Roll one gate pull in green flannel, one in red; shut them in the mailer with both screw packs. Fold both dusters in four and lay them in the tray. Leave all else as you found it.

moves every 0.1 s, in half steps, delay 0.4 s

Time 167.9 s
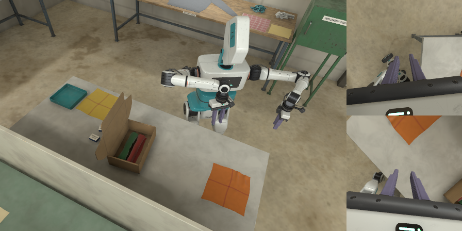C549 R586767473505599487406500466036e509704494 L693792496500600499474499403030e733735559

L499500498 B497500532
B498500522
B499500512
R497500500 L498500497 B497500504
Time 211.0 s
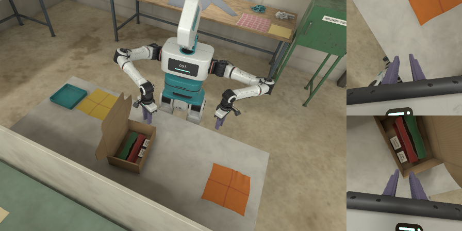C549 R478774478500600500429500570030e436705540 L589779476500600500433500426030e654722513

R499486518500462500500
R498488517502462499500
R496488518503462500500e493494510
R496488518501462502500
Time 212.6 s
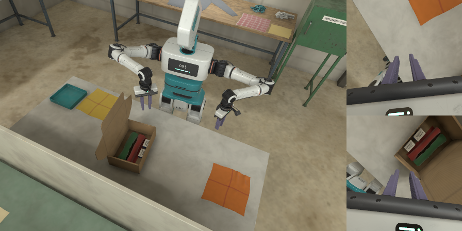C549 R475763493500600500406500465030e426704549 L589779476500600500433500426030e654722513

R487488520502462499500
R487490520502462499500
R488490517500462500500
R485492516501462502500
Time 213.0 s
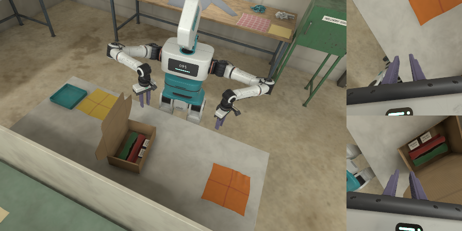C549 R472760498500600499422499437030e422704553 L589779476500600500433500426030e654722513

R485492516501462502500
R486494515500464500500
R485494514500464500500
R484496512502462499500
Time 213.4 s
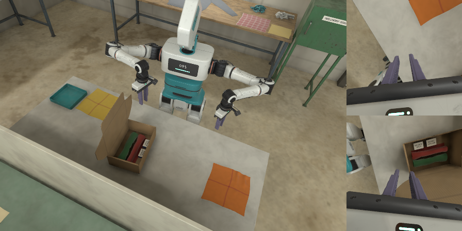C549 R469758501500600499441499419030e420705556 L589779476500600500433500426030e654722513

R484498512502462499500
R484498512500462500500
R484498509501462502500
R484500509501462502500e493502510
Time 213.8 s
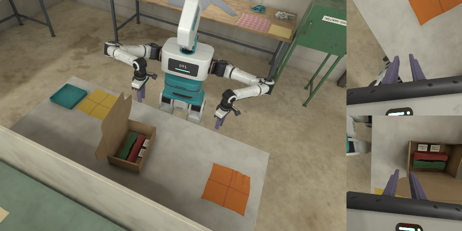C549 R466757505500600499466499406030e417706559 L589779476500600500433500426030e654722513

R483500508500462500500e491502514
R483500508500462500500
R484502509500462500500
R484500509500462500500
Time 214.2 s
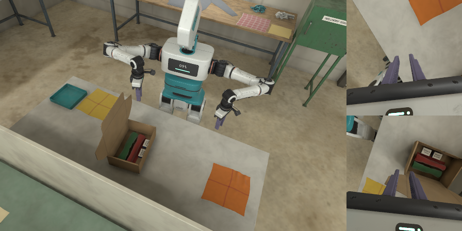C549 R463756507500600500495500400030e415708561 L589779476500600500433500426030e654722513

R483500508500462500500
R482500509500462500500
R482502509501462502500
R483502508501462502500
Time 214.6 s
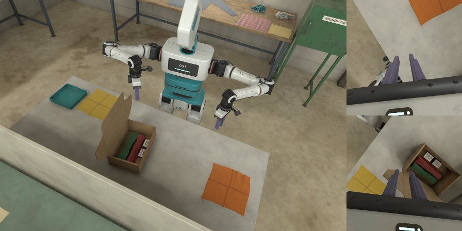C549 R459757509500600500524500403030e413710564 L589779476500600500433500426030e654722513

R483502508500462500500e494492519
R482500509500462500500e494486525
R482500509500462500500
R483502508500462500500
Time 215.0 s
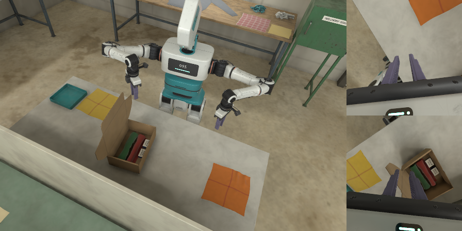C549 R455757511500600500551500414030e411712567 L589779476500600500433500426030e654722513

R483504508500462500500
R482502509500462500500
R480502507501464502500
R482504506501466502500
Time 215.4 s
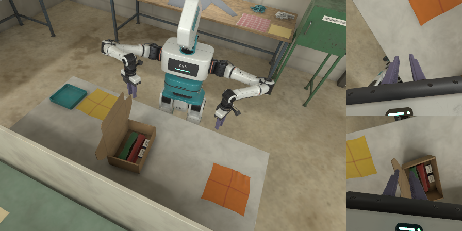C549 R451757512500600500574500432030e410711571 L589779476500600500433500426030e654722513

R484504505500468500500
R486502505500474500500
R491502504500482500500
hold
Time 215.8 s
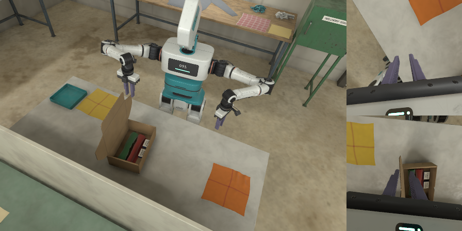C549 R447758514500600500591500458030e408714574 L589779476500600500433500426030e654722513

R500500500500498500500
R500500500
hold
hold
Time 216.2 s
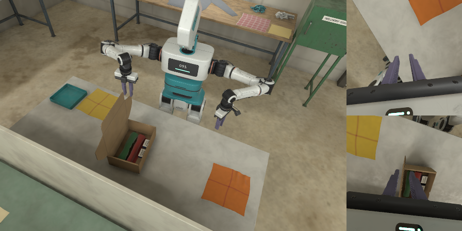C549 R445758515500600500596500472030e407715575 L589779476500600500433500426030e654722513

R500506500
R500512500
R501520502
R501526502e498502507
R501528502
R498524501
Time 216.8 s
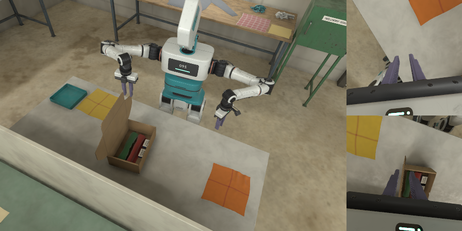C549 R445759515500600500596500472030e407716575 L589779476500600500433500426030e654722513

R498522501
R500516500
hold
hold
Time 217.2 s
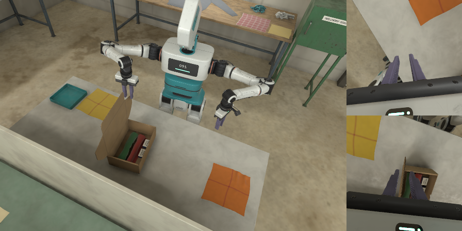C549 R445764515500600500596500472030e406717577 L589779476500600500433500426030e654722513

R500500500
hold
R500500500500500500477
hold
